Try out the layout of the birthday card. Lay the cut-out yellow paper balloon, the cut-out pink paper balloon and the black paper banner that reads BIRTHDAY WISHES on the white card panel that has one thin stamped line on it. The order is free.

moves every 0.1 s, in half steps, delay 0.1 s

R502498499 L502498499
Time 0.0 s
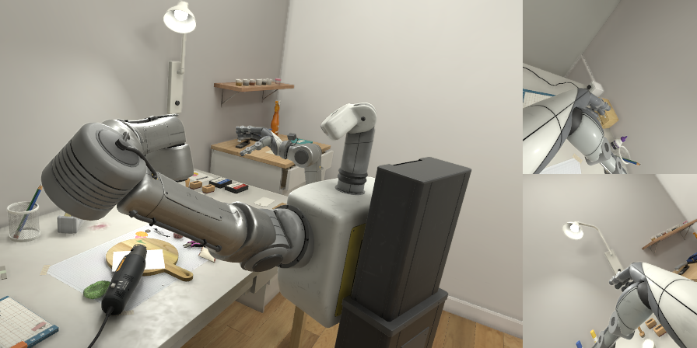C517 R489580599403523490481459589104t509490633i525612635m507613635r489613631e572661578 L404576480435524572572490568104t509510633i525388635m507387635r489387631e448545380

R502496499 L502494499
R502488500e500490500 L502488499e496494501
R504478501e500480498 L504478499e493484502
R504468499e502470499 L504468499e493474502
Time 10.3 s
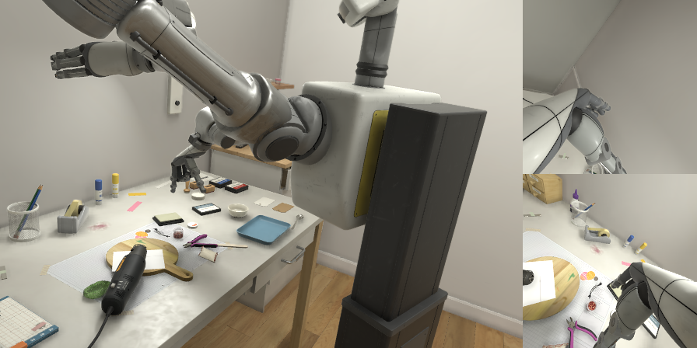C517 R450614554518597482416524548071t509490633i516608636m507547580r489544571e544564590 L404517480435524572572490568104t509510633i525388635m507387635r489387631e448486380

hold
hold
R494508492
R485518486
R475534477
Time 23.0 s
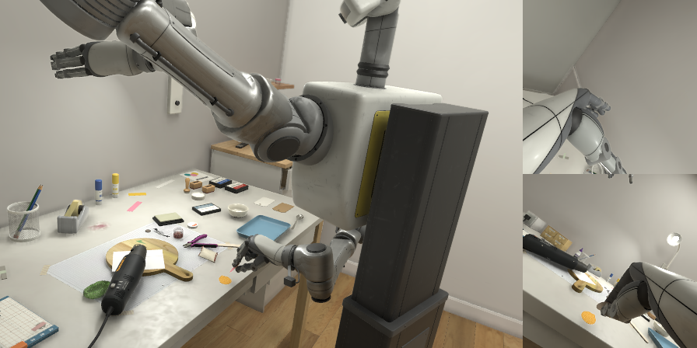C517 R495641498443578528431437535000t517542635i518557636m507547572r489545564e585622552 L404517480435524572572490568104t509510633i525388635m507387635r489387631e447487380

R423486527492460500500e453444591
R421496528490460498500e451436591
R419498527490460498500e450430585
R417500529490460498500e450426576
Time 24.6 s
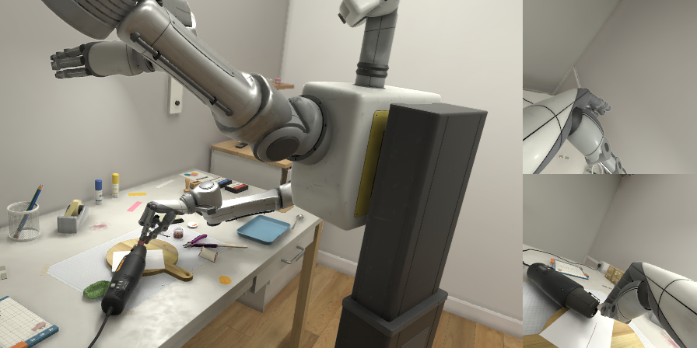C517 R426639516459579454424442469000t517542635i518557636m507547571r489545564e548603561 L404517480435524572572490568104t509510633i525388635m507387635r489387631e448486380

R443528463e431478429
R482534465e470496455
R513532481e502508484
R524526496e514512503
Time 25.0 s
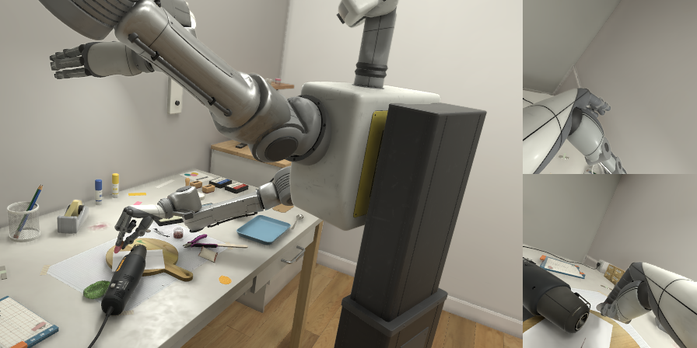C517 R414646511459579454424442469000t517542635i518557636m507547571r489545564e536600547 L404517479435524572572489568104t509510633i525388635m507387635r489387631e448486380

R518514502e509506504
R510506502e502502500
Re499500498
hold
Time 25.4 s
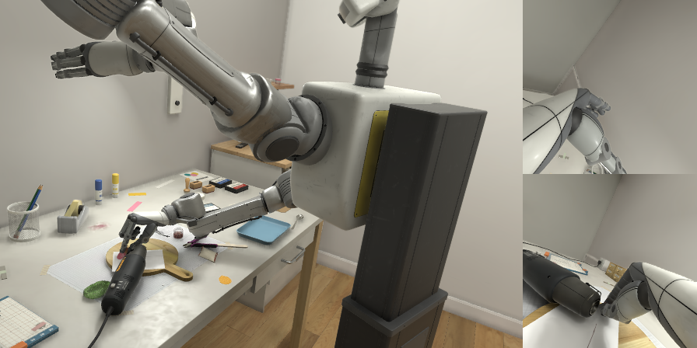C517 R416649512458579455424442470000t517542635i518557636m507547571r489545564e537601549 L404517480435524572572490568104t509510633i525388635m507387635r489387631e448486380

hold
R502496499t501509497
R502494499t501506498i501495498m500500502r500499502
R504492499t500499499i500503500m500500506r500499505e496492507
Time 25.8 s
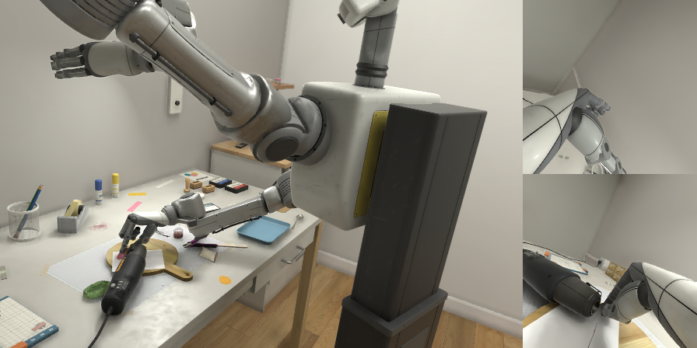C517 R416649511458579455424442470000t517542635i518557636m507547571r489545564e537601549 L404517480435524572572490568104t509510633i525388635m507387635r489387631e448486380

R508492502t499494499i499508499m500499508r500498507e501492515
R520494509t499493499i499508499m500500506e514498528
R531492516t500499500i500502500e527500542
R526468529500502500500t500499500i500502500m500500501r500500501
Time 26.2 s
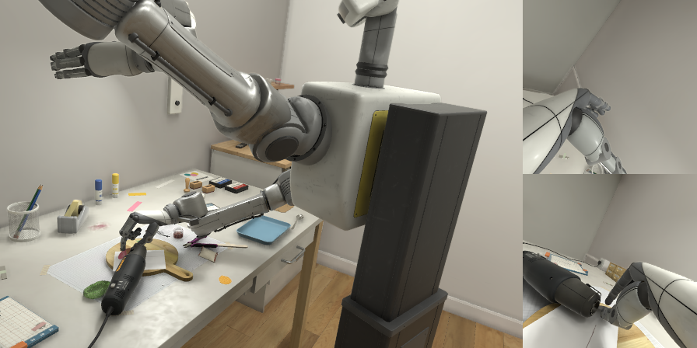C517 R419648512458579455424443470002t516537634i517563635m507547579r489543571e539601552 L404517480436524572573490568104t509510633i525388635m507387635r489387631e448486380

R516444535502506499500t499497500i499503500
R534438523504518493500t499492500i499508500
R568450500507528489500t498490500i499510500
R595468480507534489500t498489500i499512500
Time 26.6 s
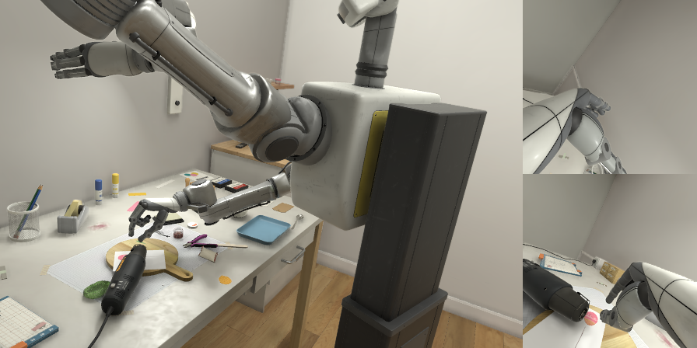C517 R427637518457582463418447477010t515532634i517569635m507547580r489543571e548593573 L404517480436524572573490568104t509510633i525388635m507387635r489387631e448486380

R609482467507534487500t499491500
R612492462507534487500
R610494461508536485500i500502500
R608496461508536485500
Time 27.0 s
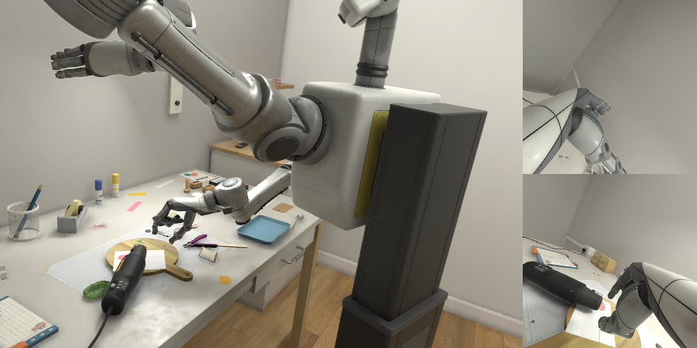C517 R446635513456587476412454494023t514523634i516578635m507547580r489543571e552584584 L404517480435524572573490568104t509510633i525388635m507387635r489387631e448486380

R610494463510534484500e506512493
R610494463510534484500e503528480
R610494461510534484500e500544465
R608500461510536486500e502562449
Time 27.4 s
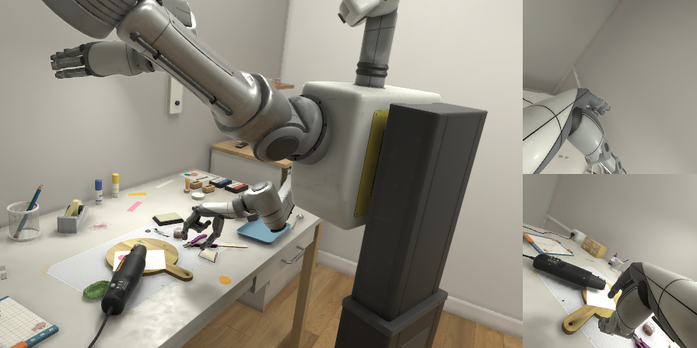C517 R471634506462592493409464518024t514523634i516578635m507547580r489543571e555588583 L404517480436524572573490568104t509510633i525388635m507387635r489387631e448486380

R604508462510536486500e506572435
R593528463510536484500e510578424
R580548466510534484500e518580418
R560554474508532485500e531580417
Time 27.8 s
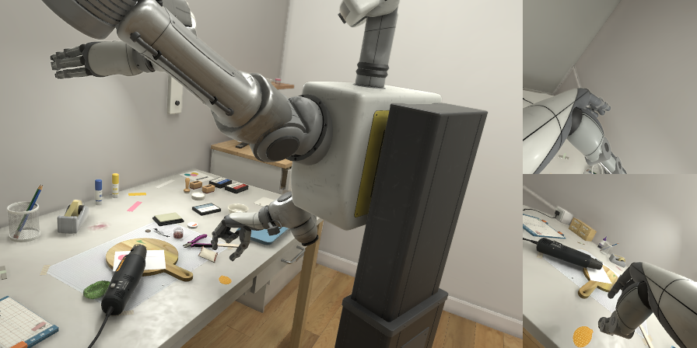C517 R491639500471595507412471538024t514523634i516578635m507547580r489543571e558603569 L404517480435524572572490568104t509510633i525388635m507387635r489387631e448486380

R544548480507526489500e541574424
R528532486506516493500e538552446
R516518492e528528470
Re515512489
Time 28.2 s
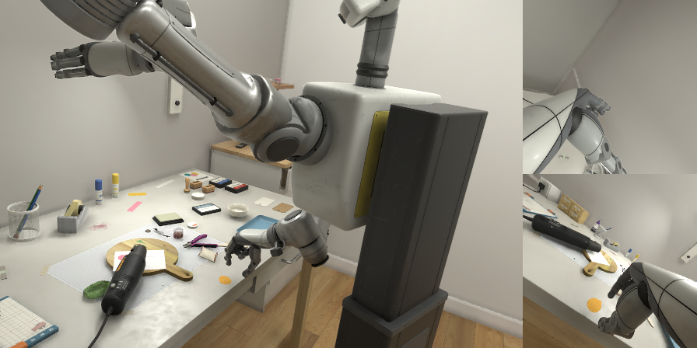C517 R498646498477596514417474548024t514523634i516578635m507547580r489543571e565613559 L404517480435524572572490568104t509510633i525388635m507387635r489387631e448486380

R502502499
hold
hold
R500510498501500504500t500499500i500502500
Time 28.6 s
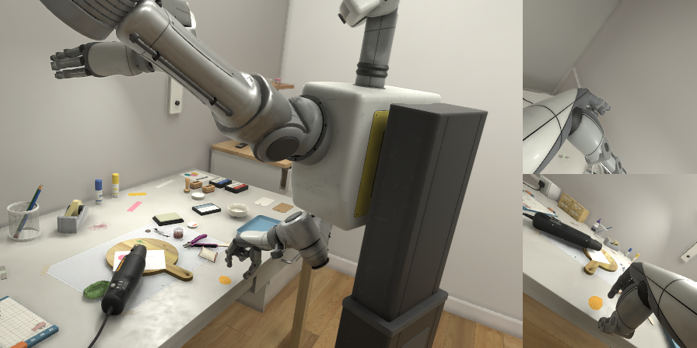C517 R498647497478597514416474548024t514523634i516578635m507547580r489543571e567615558 L404517480435524572572490568104t509510633i525388635m507387635r489387631e448486380

R499522494504500509500e518514486
R498528491507500512500i500501500e530522477
R497528489507500514500e534526471
R494528490506500516500e529522474
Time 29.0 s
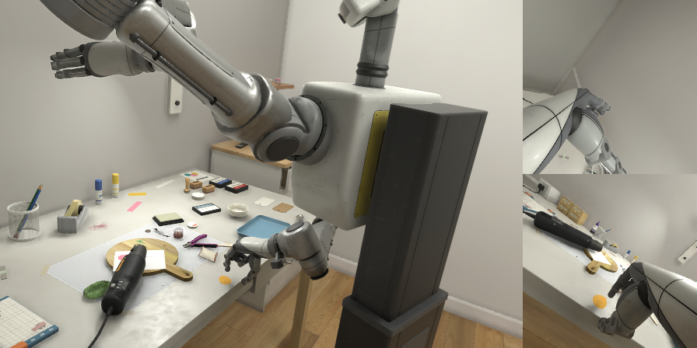C517 R497652496471594518419466547025t514522634i516580635m507547580r489543571e571618554 L404517480435524572572490568104t509510633i525388635m507387635r489387631e448486380

R496528491506500516500e524518477
R499526496507500514500e521512482
R503524497505498512500e522512485
R510516494e524512485
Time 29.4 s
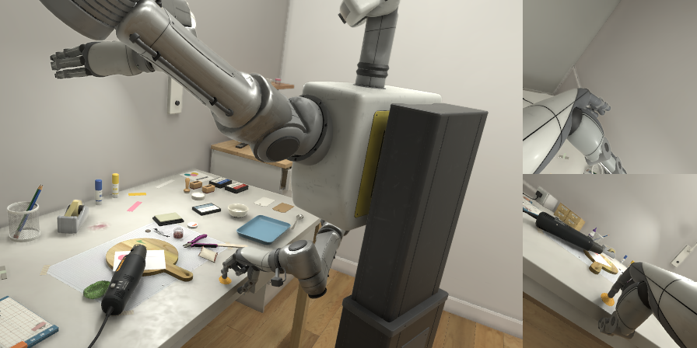C517 R496657495463590522422457546025t514522634i516580635m507547580r489543571e575621550 L404517480435524572572490568104t509510633i525388635m507387635r489387631e447486380

R516506492501500502500e529514482
R526502488e539516477
R531502483e546518472
R530502485i501496500e536514478
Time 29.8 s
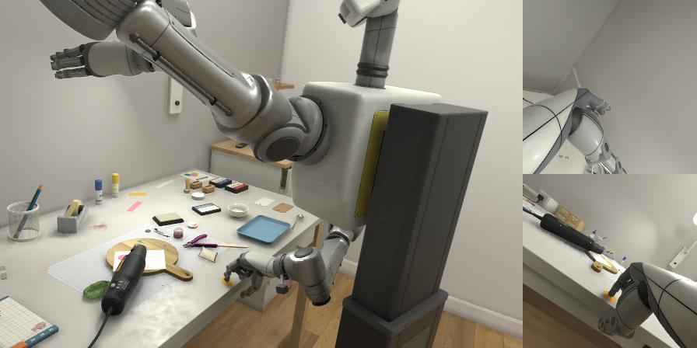C517 R499658493460589523423455545027t514522634i516583635m507547580r489543571e581624547 L404517480435524572573490568104t509510633i525388635m507387635r489387631e447486380

R523500489i501495500
R514496493i501494500
R507490498500500500500t500501500i500499500
R502492500501500504500t500503500i500497500
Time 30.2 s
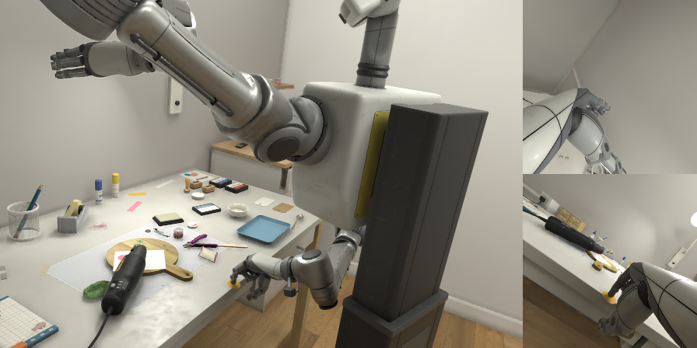C517 R503657491460589523423454545026t514522634i517580636m507547580r489543571e587626544 L404517480435524572573490568104t509510633i525388635m507387635r489387631e447487380

R499494504504500509500t500506499i500496499m500500497r500501497
R497498503505500512500t500502500i499496500m500501500r500500501
R497498503507500512500t501503500i500496500m500500501r500500501e506502493
R497498503507500512500t500502501i499497501m500500502
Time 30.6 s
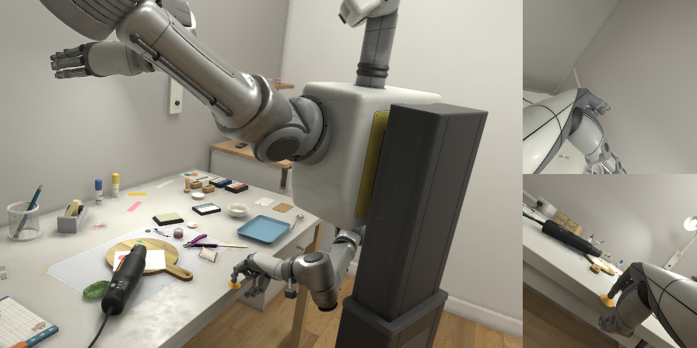C517 R502656491455586525426449543020t515526634i516577635m507547579r489544570e587626544 L404517480435524572572490568104t509510633i525388635m507387635r489387631e447487380

R497500503508500510500t500503500i500495500
R497500503507500512500t501504500i500494500
R498500501505500512500t501505500i501493500
R498500501505500512500i500494500
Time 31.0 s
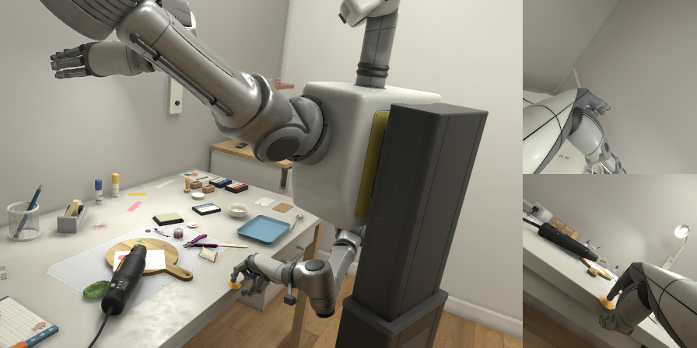C517 R500656492448580530431440540012t515530634i517571636m507547580r489543572e587626543 L404517480435524572572490568104t509510633i525388635m507387635r489387631e447487380

R497500503506500510500t500503500i500494500
R497498503t501504500
R497498503t501504500i501496500
R500498502t501504500i501494500
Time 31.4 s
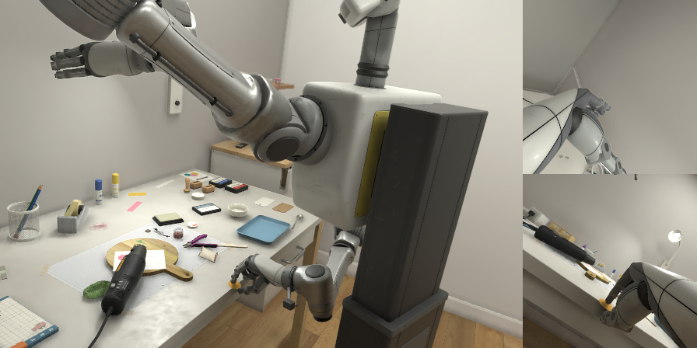C517 R499656493444577532434436539005t516535634i517565636m507547580r489543572e586626543 L404517480435524572572490568104t509510633i525388635m507387635r489387631e447487380

R502496500t501504500i501494500
R504494499t501504500i501493499
R504494499t501504500i501492499
R502492499t501504500
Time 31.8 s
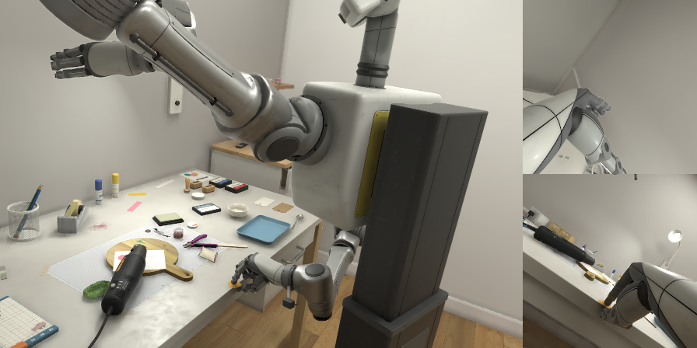C517 R499655493444577532434436539000t517539634i518559636m507547580r489543572e586626543 L404517480435524572572490568104t509510633i525388635m507387635r489387631e447486380

R502490500t501504500i501494499
R502490500t501505500i501494498
R502492499t501505500
R502494499t501506500
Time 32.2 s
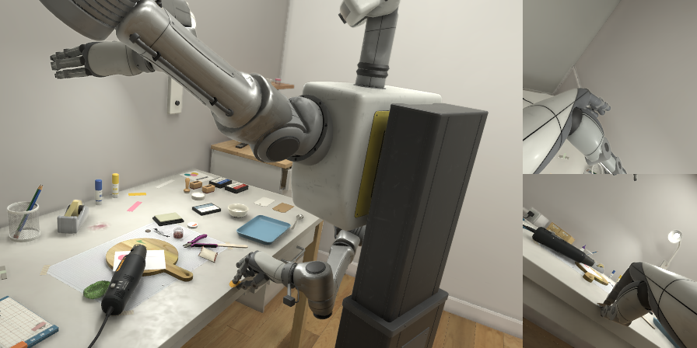C517 R499654493444577532434436539000t517541635i518556636m507547580r489543572e586626543 L404517480435524572572490568104t509510633i525388635m507387635r489387631e447486380

Rt501507499i499500500
Rt501505499i500498500
Rt501509497i501492498m500500498r500500498
Rt501509497m500500496r500500497
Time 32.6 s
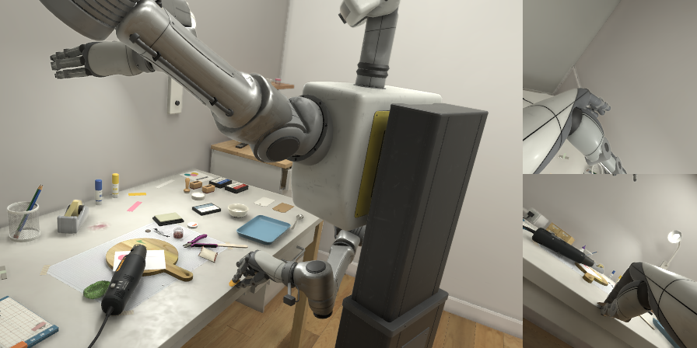C517 R499653493444577532434436539000t517542636i518557636m507547580r489543571e586626543 L404517480435524572572490568104t509510633i525388635m507387635r489387631e447486380

Rt501510497i501492497r500500497
R502492500t501510497m500500497r500500497
R500482502t501510497m500500497r500500497e514504493
R495464503500498500500t501509497m500500497r500500497e518504494
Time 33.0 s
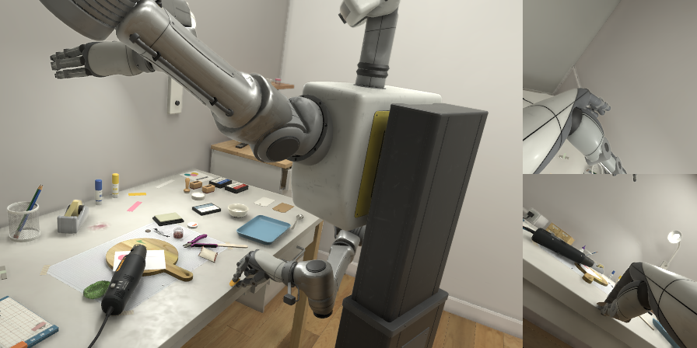C517 R499653493444577532434436539000t517544635i518558636m507547576r489544568e586626543 L404517480435524572572490568104t509510633i525388635m507387635r489387631e447486380

R490446506498496500500t501509497m500500497r500501497e504498507
R473438518496488501500t501509497e482484539
R446444536492476500500t501509497m500501498e465468574
R420462548487468501500t501509497r500501499e457450599
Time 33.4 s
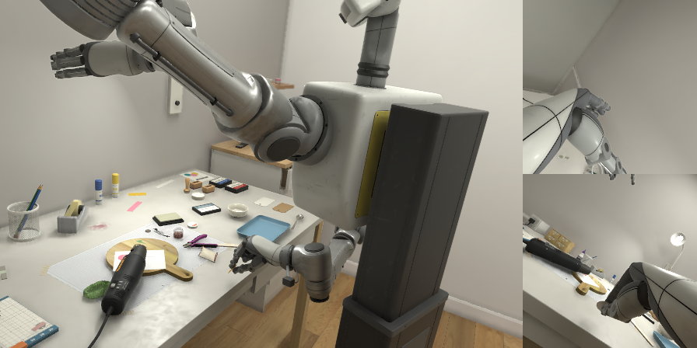C517 R495642495443578527431437536000t517544635i518558636m507547573r489544564e587625546 L404517480435524572573490568104t509510633i525388635m507387635r489387631e447486380

R404482555485464501500t501509497e451438607
R397494559485464501500t501509497e449428605
R396500561485464501500t501509497e449424597
R396500561485464501500e450420585
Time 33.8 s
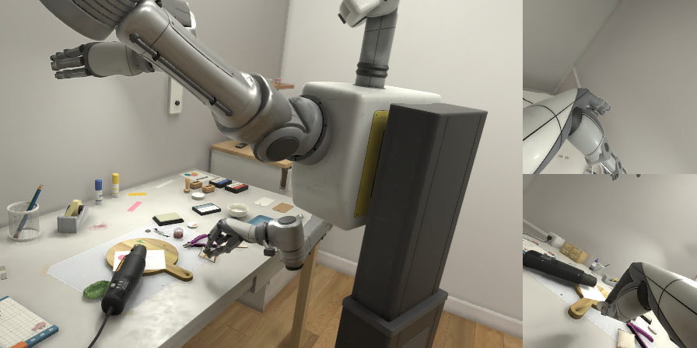C517 R472639507439579502423440522000t517543635i518557636m507548571r489545563e575610570 L404517480435524572572490568104t509510633i525388635m507387635r489387631e448486380

R394500561484462498500e452424571
R394500561486468499500t501509498e452438546
R393502558490478500500t501509498e448460518
R401510535e444486484
